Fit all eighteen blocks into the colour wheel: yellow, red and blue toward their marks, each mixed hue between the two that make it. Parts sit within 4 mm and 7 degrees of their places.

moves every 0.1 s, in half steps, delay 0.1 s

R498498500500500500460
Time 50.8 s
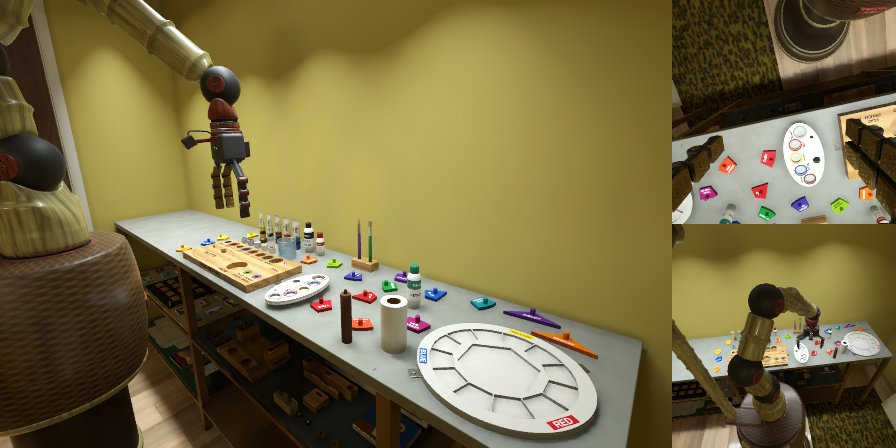C514 R440539445501600500443500582132e355410438

R494498506500498500460
R489496517500496500460
R478496539500492500500
R468496566500488500460
R458498591500484500460
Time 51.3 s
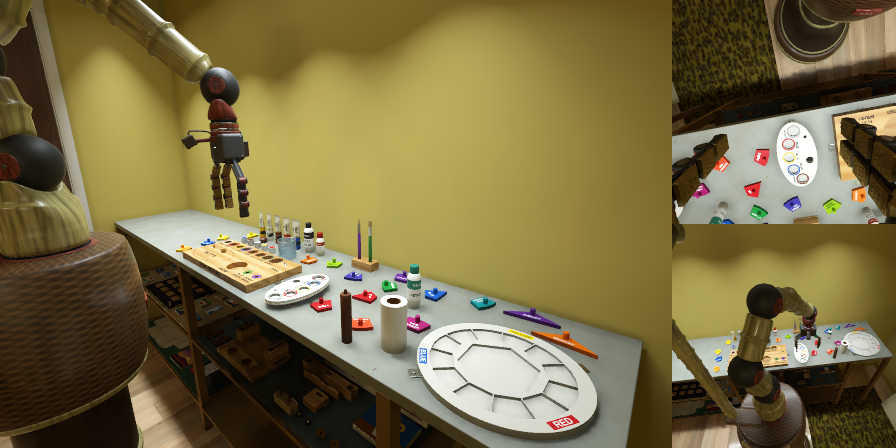C514 R438539451500600500440500580121e354410439

R451496609500480500460
R447496617502478500460
R445498620502476500460
R447498617502476502460
R447498617502478502460
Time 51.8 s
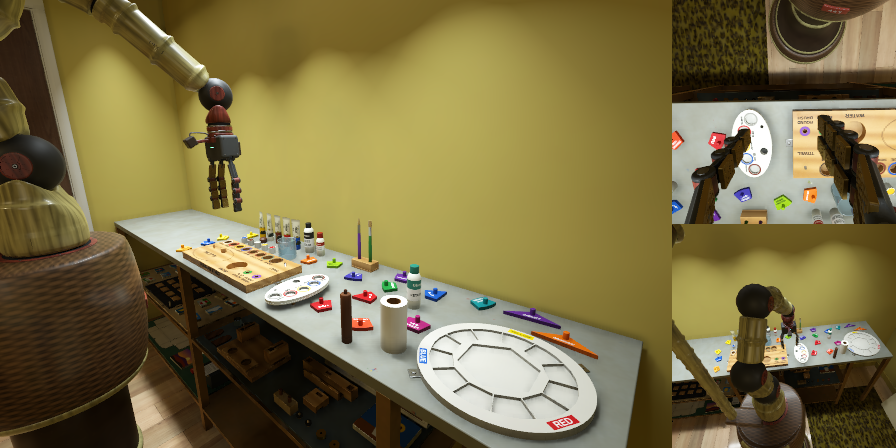C514 R426539479501600499426502568076e349409443

R447498619504478502460
R447498619504478502462
R447496619504476502500
R447496619502476502500
R447496619502478502500
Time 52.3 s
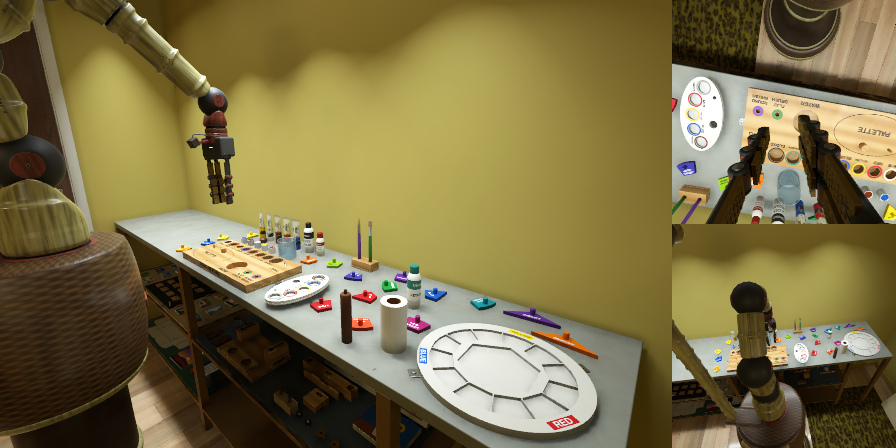C514 R413539511501600499414501552030e350410451

R447498617504478502500
R447498617504478502500
R447498617502476502500
R449496619502476500500
R449496619504478500500
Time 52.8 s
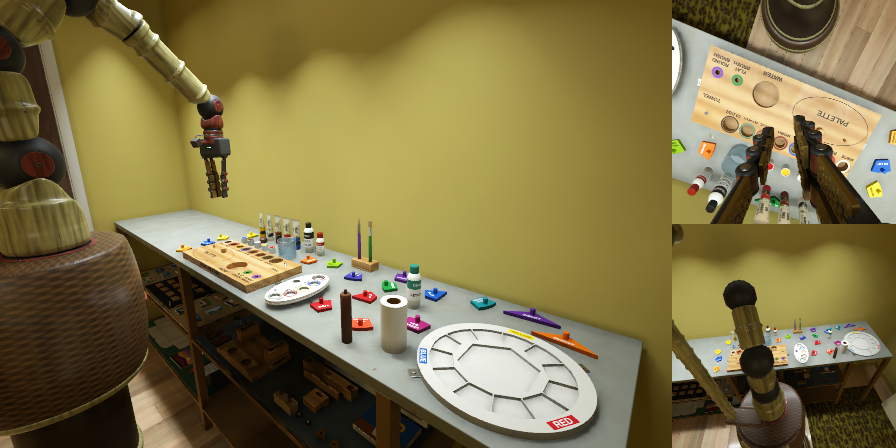C514 R399539542500600498406501534024e352413466

R447496617504478502500
R447498617502478502500
R449500619502476502500
R449506619502476502500
R449526619504478502500
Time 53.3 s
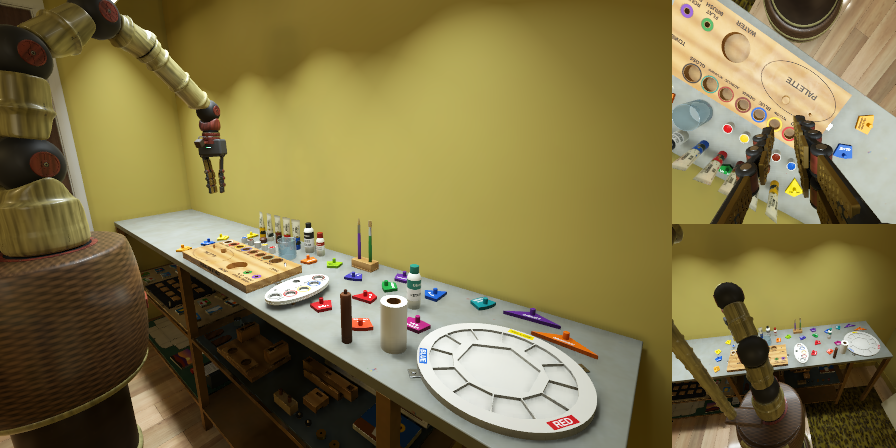C514 R387539569500600499401501516024e353419485

R447554617504478500500
R447576617502478500500
R447588617502476502500
R449592619504476502500
R449594617504478500500
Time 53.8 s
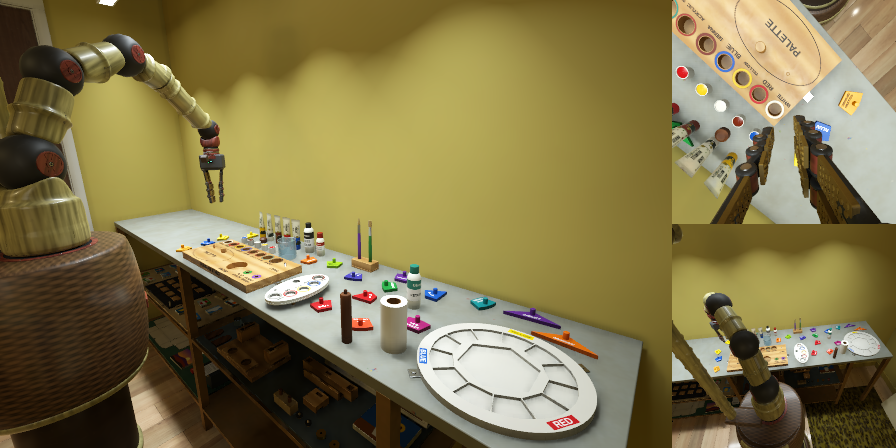C514 R373556604500600498400500494024e351436511

R451586611504478500500
R454582603504480500500
R458578597504480502500
R461580587504482502500
R467580576504484500500
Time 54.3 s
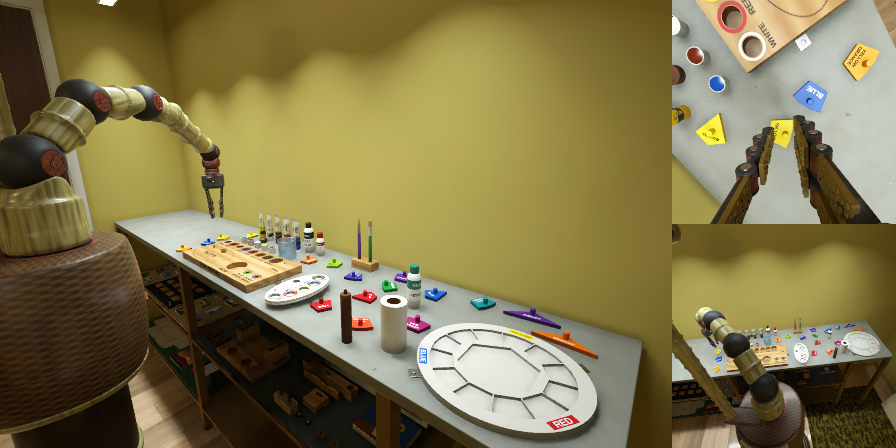C514 R361578632500600498403499476024e347466534

R475566556504490500500
R484546535504494500500
R495520514504496500500
hold
hold
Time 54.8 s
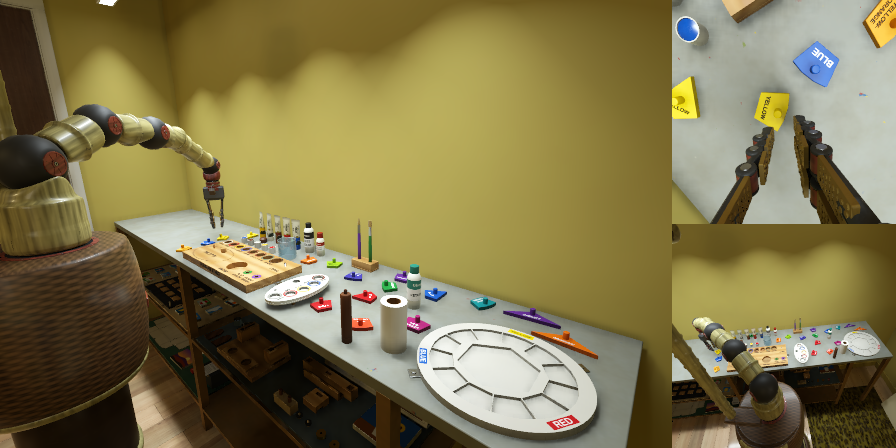C514 R356592643500600499405500469024e344488543

R500496496
hold
hold
R500494496
R500492494
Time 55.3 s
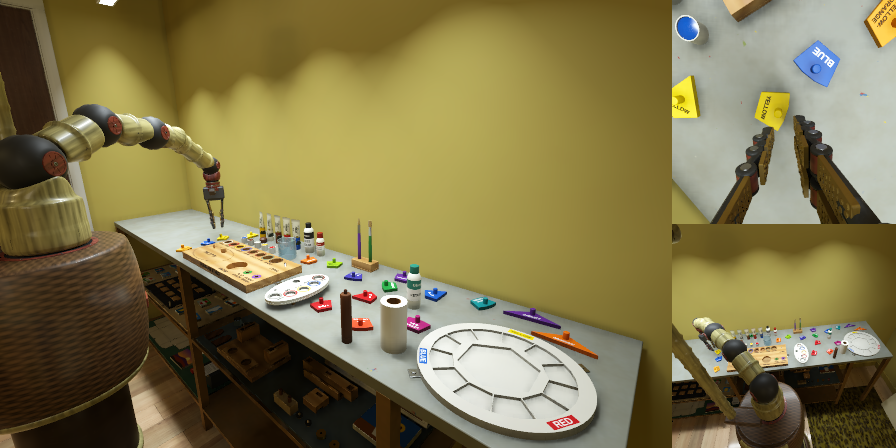C514 R356592643500600500405500469024e345488543

hold
hold
hold
R509512485
R517528477
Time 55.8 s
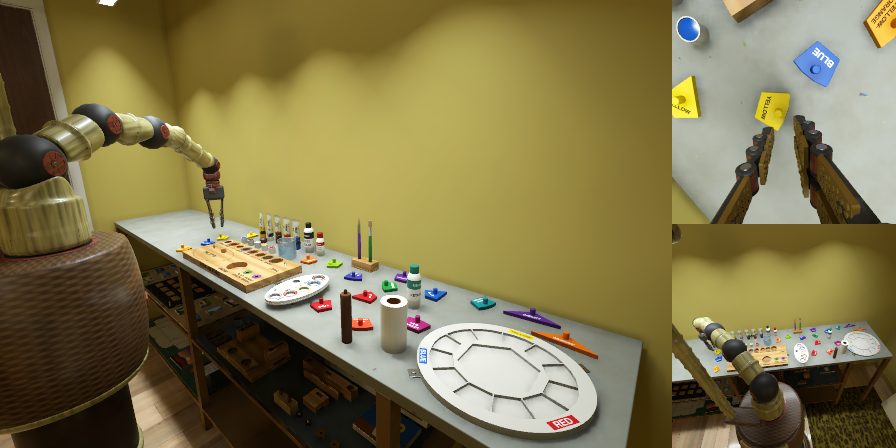C514 R356591643500600500405500469024e345488543

R519540477
R511536485
R503532490
R500524494500500500476
R498510496
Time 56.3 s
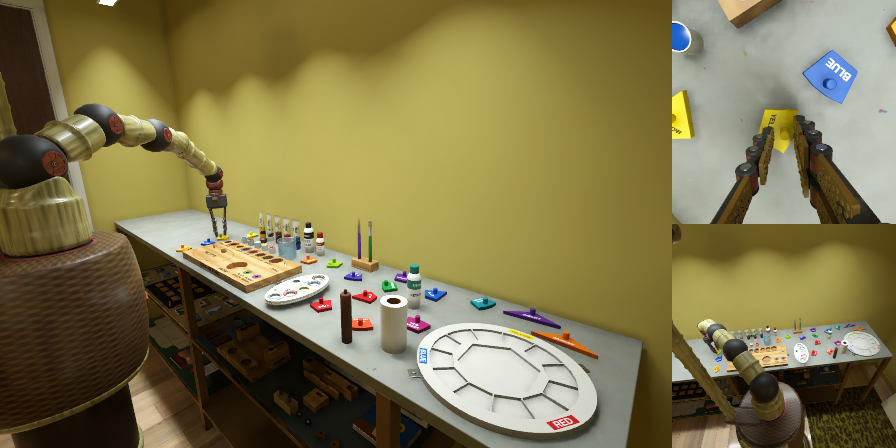C514 R360601640500600500405500469024e346491543

hold
hold
hold
hold
hold
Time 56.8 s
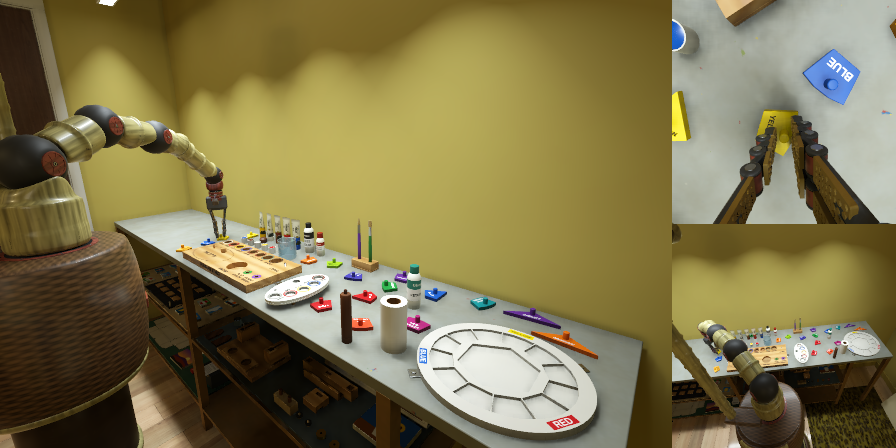C514 R359603640500600500405500469014e346492543

R500496496
hold
hold
R500492496
R500478496
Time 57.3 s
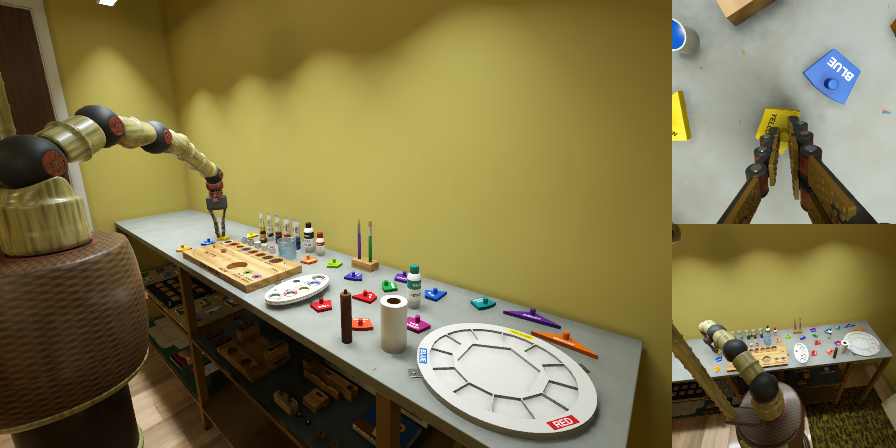C514 R360603640500600500405500469009e347492543

R500458496
R500428496
R503408492500502500500
R515398479500508500500
R530402460500514500500
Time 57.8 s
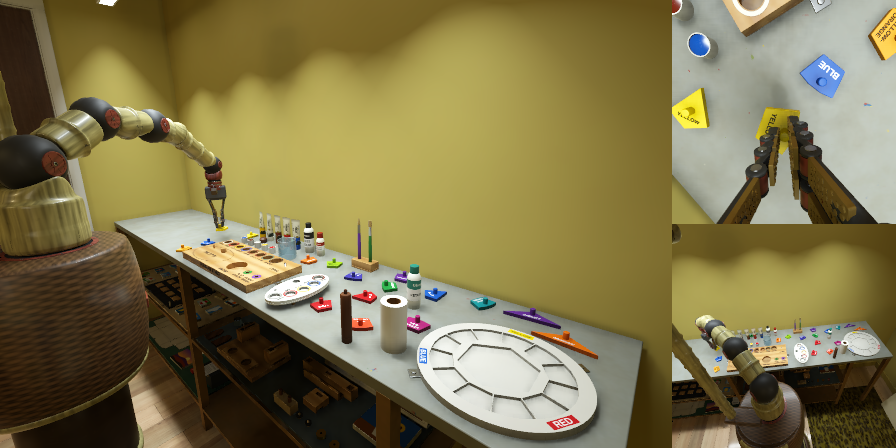C514 R360588639500600500405500470009e346483541

R552420437500522500500
R571442417498530500500
R584470403498536502500
R590488398498538500500
R590498396498540500500
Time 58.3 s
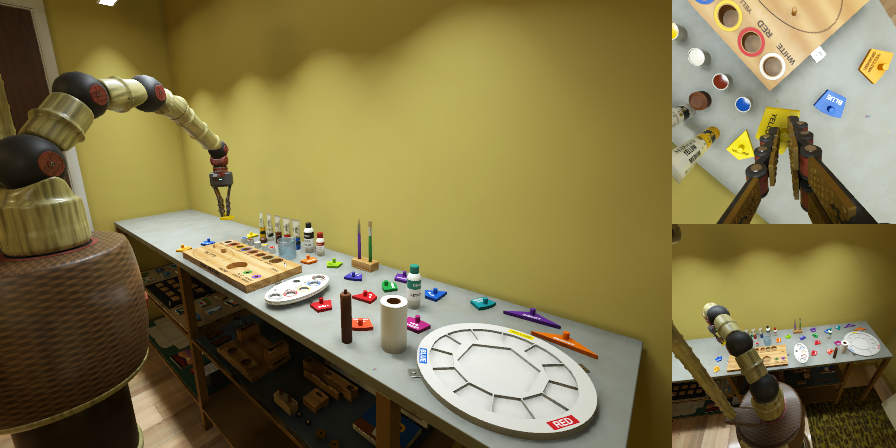C514 R376574621499600501400500494009e353459529

R588498396498540498500
R588494396498540498500
R590494394498538498500
R590494394498538500500
R590498394498540500500
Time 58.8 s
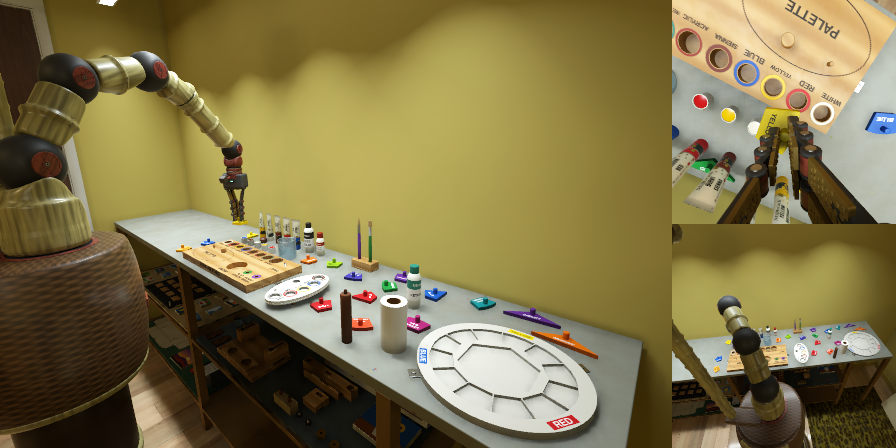C514 R399574594500600500404500528009e364447515

R590496398500540500500
R590496396498538498500
R590494396498538498500
R586498397498538498500
R579496409500536498500
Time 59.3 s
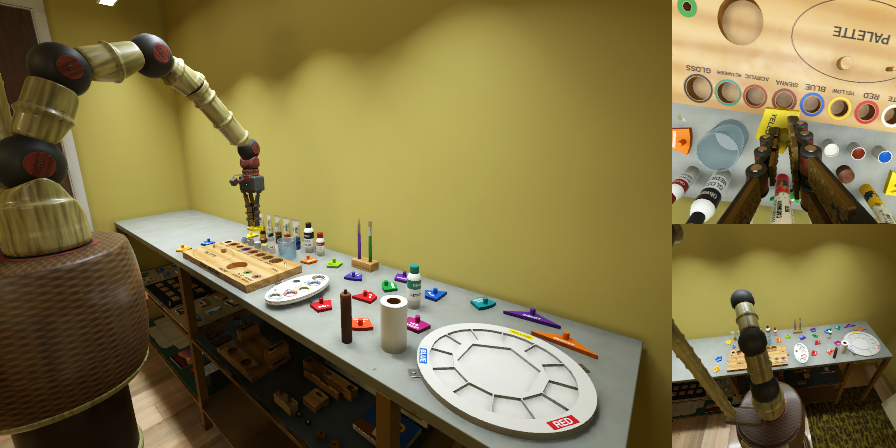C514 R422574568499600500420499560009e375440501

R569496420498530500500
R549496443498522500500
R530498464498514498500
R513498483
Re493534484
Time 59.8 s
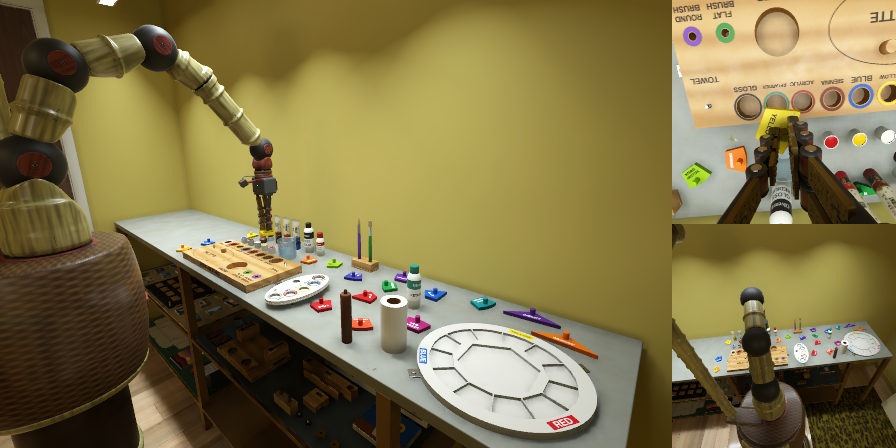C514 R436574553500600500434500575009e382438493

R498496496500500500500
hold
hold
R500496498 B502496500
B504488500
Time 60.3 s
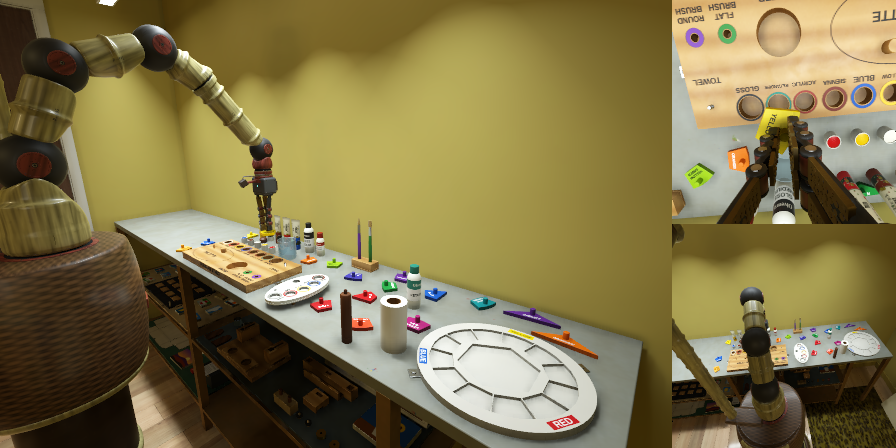C514 R436574552500600499434500575009e382438492

B507479500
B511471500
B514462500
B516455500
B518448499
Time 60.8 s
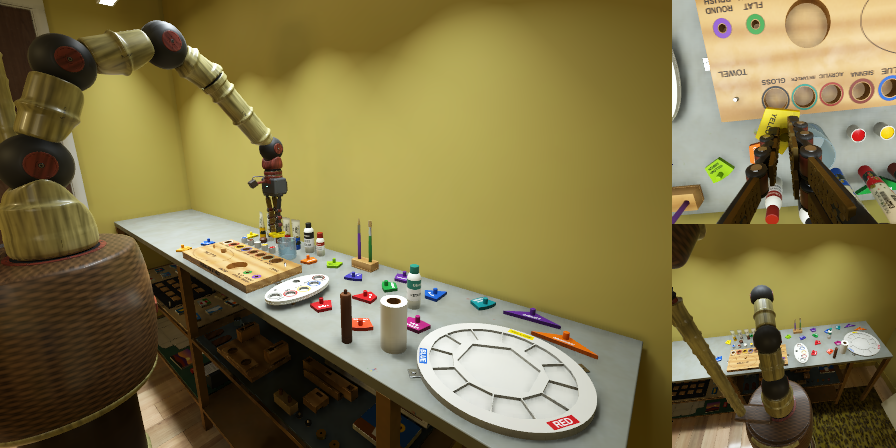C514 R448574544500600499434500575009e393438485

B521443499
B523436499
B524433499
B525431499
B526431499
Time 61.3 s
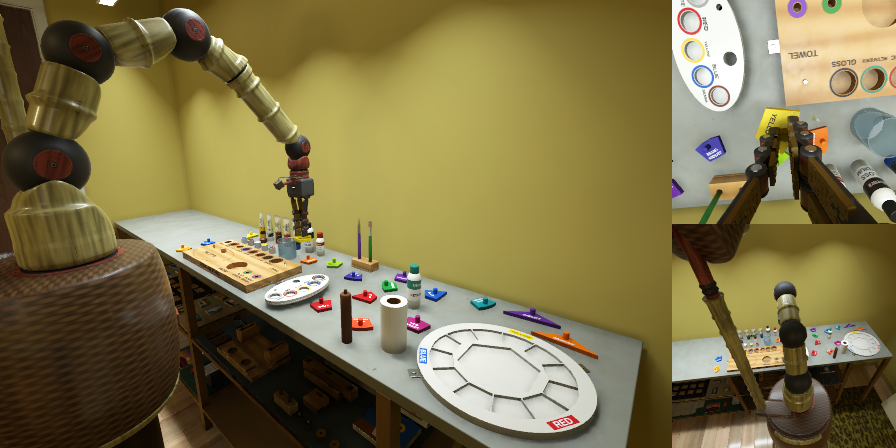C514 R476573523500600500434500575009e421438465

B525431500
B524433500
B524435500
B523438499
B522441500
